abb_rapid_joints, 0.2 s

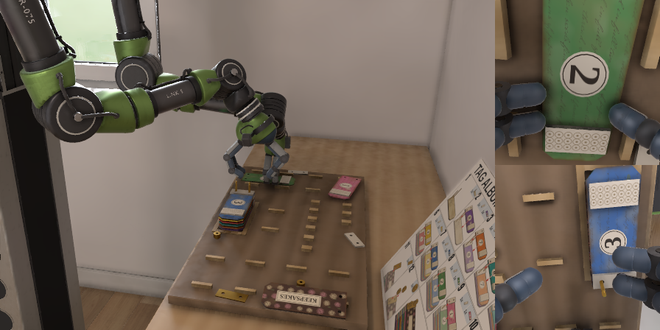R joints -49 9 90 -30 -72 -129, 440 109 131, 0 0 -100, -100 -1 0, 50, tips 0 -34 131, 12 33 132, -12 33 133. L joints 8 0 82 -42 -77 -92, 449 351 22, 0 2 -100, 2 100 2, 45, tips 0 31 130, 12 -30 131, -12 -30 130. Torso joints 783. Base. Camera 638 -930 583, -19 91 -37, 98 21 1
T_ROB_R: MoveAbsJ [-48.8,8.5,90.3,-30.4,-72.2,-129.4], vmax, fine, tool0;
T_ROB_R: g_MoveTo 50.5;
T_ROB_R: Set_thumb [0.0,-34.5,130.9];
T_ROB_R: Set_index [11.5,33.0,132.5];
T_ROB_R: Set_middle [-11.5,33.1,132.6];
T_ROB_L: MoveAbsJ [8.4,-0.2,82.0,-41.8,-77.4,-91.6], vmax, fine, tool0;
T_ROB_L: g_MoveTo 44.8;
T_ROB_L: Set_thumb [0.0,31.5,129.6];
T_ROB_L: Set_index [11.5,-30.3,130.9];
T_ROB_L: Set_middle [-11.5,-30.4,130.3];
Set_torso [783.4];
Set_base [0.0,0.0,0.0];

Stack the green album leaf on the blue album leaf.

T_ROB_R: MoveAbsJ [-48.8,8.6,90.2,-30.4,-72.2,-129.4], vmax, fine, tool0;
T_ROB_R: g_MoveTo 50.4;
T_ROB_R: Set_thumb [0.0,-34.6,130.8];
T_ROB_R: Set_index [11.5,33.1,132.4];
T_ROB_R: Set_middle [-11.5,33.3,132.5];
T_ROB_L: MoveAbsJ [8.2,0.7,81.0,-42.0,-77.6,-91.4], vmax, fine, tool0;
T_ROB_L: g_MoveTo 29.8;
T_ROB_L: Set_thumb [0.0,22.7,126.2];
T_ROB_L: Set_index [11.5,-24.0,128.4];
T_ROB_L: Set_middle [-11.5,-24.3,128.6];
Set_base [0.2,0.2,0.0];
